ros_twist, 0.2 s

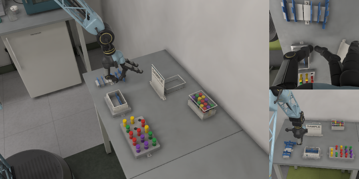R 720 -115 99, 14 -2 -99, 98 -12 14, 2, tips 0 -14 175, 30 120 161, 0 11 177, -30 120 161. Base. Camera 349 -1009 910, 34 65 -68, 86 -50 -5

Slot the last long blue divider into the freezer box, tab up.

twist: {linear: {x: 0.115, y: 0.198, z: -0.001}, angular: {x: 0.00, y: 0.00, z: 0.00}}
gripper: {position: 0.006}
thumb: {thumb_x: 0.000, thumb_y: 0.000, thumb_z: 0.000}
index: {index_x: 0.000, index_y: -0.005, index_z: 0.004}
middle: {middle_x: 0.000, middle_y: 0.000, middle_z: 0.000}
ring: {ring_x: 0.000, ring_y: -0.005, ring_z: 0.004}
cmd_vel: {linear: {x: 0.000, y: 0.000}, angular: {z: 0.00}}
